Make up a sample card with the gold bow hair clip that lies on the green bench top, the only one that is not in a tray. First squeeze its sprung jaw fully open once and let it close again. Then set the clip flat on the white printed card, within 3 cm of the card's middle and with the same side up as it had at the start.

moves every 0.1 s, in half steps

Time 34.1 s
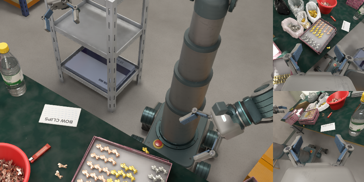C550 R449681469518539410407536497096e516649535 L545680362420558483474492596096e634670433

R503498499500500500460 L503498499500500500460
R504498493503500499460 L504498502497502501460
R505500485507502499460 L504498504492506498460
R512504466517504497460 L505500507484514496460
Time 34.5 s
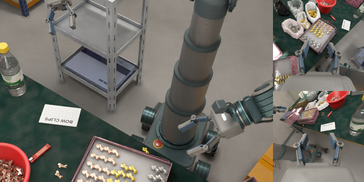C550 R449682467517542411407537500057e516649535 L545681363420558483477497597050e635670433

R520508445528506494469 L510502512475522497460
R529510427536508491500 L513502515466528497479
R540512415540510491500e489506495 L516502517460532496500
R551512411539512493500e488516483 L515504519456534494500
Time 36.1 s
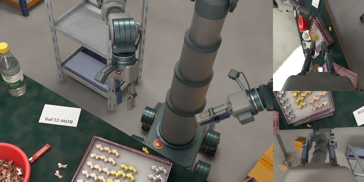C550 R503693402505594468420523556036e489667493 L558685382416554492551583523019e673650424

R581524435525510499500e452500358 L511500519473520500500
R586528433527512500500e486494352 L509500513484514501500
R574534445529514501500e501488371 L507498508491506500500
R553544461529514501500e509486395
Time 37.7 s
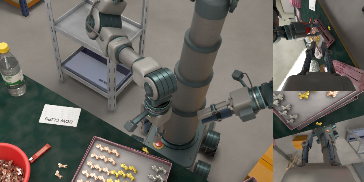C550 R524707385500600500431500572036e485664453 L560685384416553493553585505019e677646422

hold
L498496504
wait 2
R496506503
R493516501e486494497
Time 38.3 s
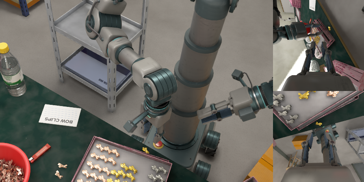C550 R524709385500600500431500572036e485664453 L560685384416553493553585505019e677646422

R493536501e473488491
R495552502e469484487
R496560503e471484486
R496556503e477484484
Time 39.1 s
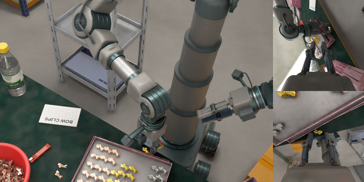C550 R523726385500600500431500573036e476659448 L560685384416553493553585505019e677646422

hold
hold
R501500503
R501504503
R501506503
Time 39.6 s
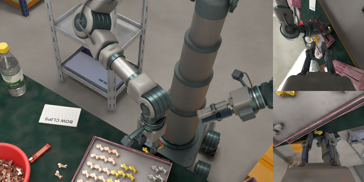C550 R523726385500600500431500573036e477659448 L560685384416553493553585505019e677646422

R501508503
R501508503
R501506503
R499504502
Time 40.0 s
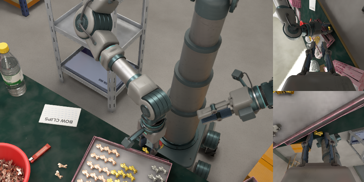C550 R524729385500600500431500573036e477659448 L560685384416553493553585505019e677646422

R498502504
R498502504
R499502502
R499502502
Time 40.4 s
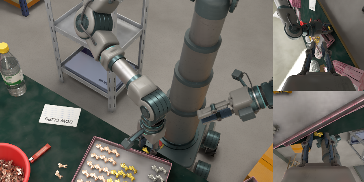C550 R524730385500600500431500573036e478660448 L560685384416553493553585505019e677646422

R499502502
R499498502
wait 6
R501494503
R501492503
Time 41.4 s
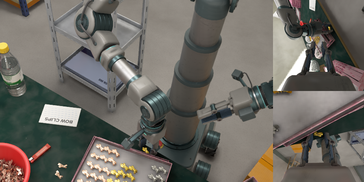C550 R524729385500600500431500573036e478660448 L560685384416553493553585505019e677646422

hold
hold
hold
R499496502500500500490
hold
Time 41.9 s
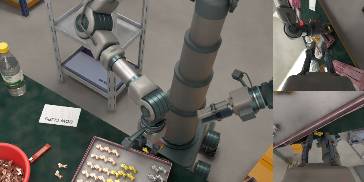C550 R524729385500600500431500573036e478660448 L560685384416553493553585505019e677646422

hold
hold
hold
hold
R499486502 L493500505
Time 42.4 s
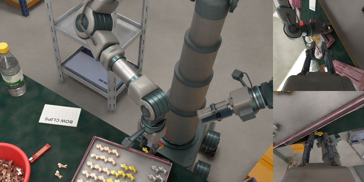C550 R524729385500600500431500573028e478660448 L560685384416553493553585505019e677646422

R498468504500498500500 L483502507
R490444506501494498500 L470506512
R480428508500484496500 L459510515
R467434513499466493500 L449512517
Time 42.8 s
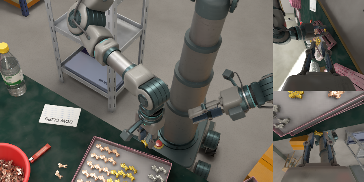C550 R522718386501600500427501569028e472657449 L554687386415553493553585505019e671652424

R456448516501448489500 L443514521
R451462518499440488500 L440516522
R450472520497438487500 L440516522
R450480520495438487500 L440516522
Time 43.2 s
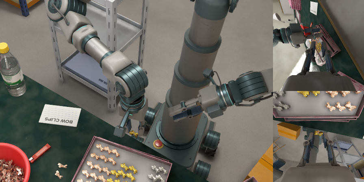C550 R511709390511599501404510527028e458649452 L539692391415553493553585505019e659661429

R451484518494438486500 L440516522
R451488518492438485500 L442516523
R451492518491438487500 L443516521
R454494517488438488500 L444518519
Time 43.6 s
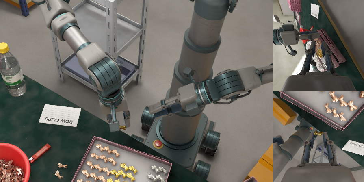C550 R500707393521598501404521480028e447641458 L526696395416553493553585505019e646667433

R454496517487438487500 L444518519
R454498517487438487500 L444518519
R454498517485440486500 L444520519
R456502516483440485500 L446520518
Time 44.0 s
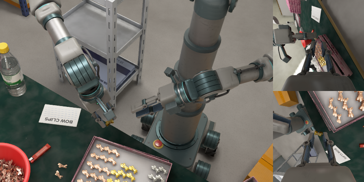C550 R489708397531595502427526437028e440634464 L513701399416553493553585505019e633670436

R459504515480440486500 L446520518
R462508514479440488500 L446522518
R463510515478440487500 L446524515
R466512514476442486500 L446524514
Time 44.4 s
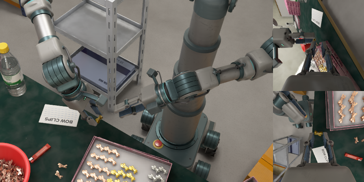C550 R480710400541591503465519408028e437630468 L500707402416553493553585505019e621671438

R467516513474442485500 L449526513
R471522510474442485500 L452532512
R475528510473444487500 L454534508
R485536508475450488500 L462534506
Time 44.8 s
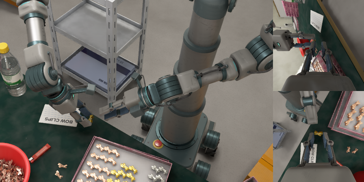C550 R474715402549587504502503400028e437631469 L490714404416553493553585505019e609671437

R490542506478460491500 L470532503
R496536503485474495500 L481524502
R501526503492488498500 L491514500
R504514502
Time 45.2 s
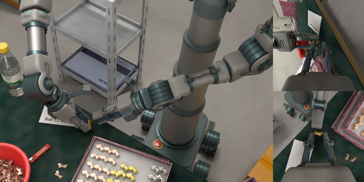C550 R473724403553585504523491403028e441635468 L484720404416553493553585505019e603670434

hold
hold
R502496501500500500500
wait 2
R502496501
hold
R504496502
R504494500 L504498500
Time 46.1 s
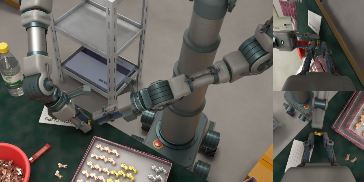C550 R473724403553585504523491403028e441635468 L484720404416553493553585505019e603670434

hold
hold
hold
L496502496
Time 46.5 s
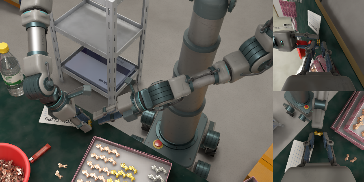C550 R473724402553585504523491403028e441635468 L485721404416553493553585505019e604670434

L488506492
R502498501 L486508493
L487508494
L490506497
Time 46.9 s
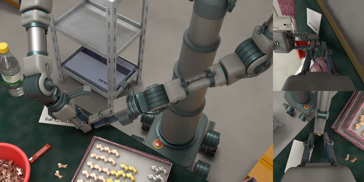C550 R473724402553585504523491403028e441635468 L481723402416553493553585505019e600669431

L493502501
L497498501
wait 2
L502498501
hold
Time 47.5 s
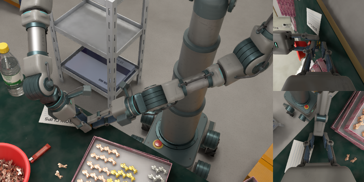C550 R473724402553585504523491403028e441635468 L480724402416553493553585505019e598669430

hold
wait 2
L502498501500500500481
hold
L502496501
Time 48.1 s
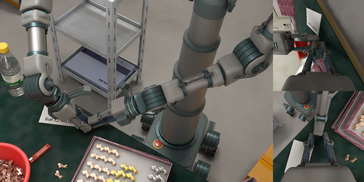C550 R473724402553585504523491403028e441635468 L480724402416553493553585505011e598669430

hold
hold
hold
hold
hold
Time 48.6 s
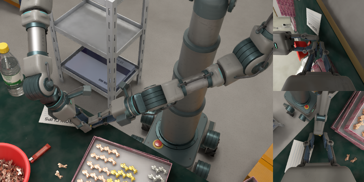C550 R473724402553585505523491403028e441635467 L480724402416553493553584505006e598669430

L502496501499500502512
hold
hold
hold
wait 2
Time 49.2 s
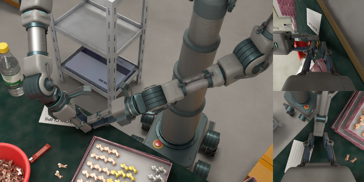C550 R473724402553585504523491403028e441635468 L480724402415553492553585504018e598669430

L513490502
R502496501499500502500 L526482502
R497494505499500506500 L545468504
R489494508500498513500 L560452505
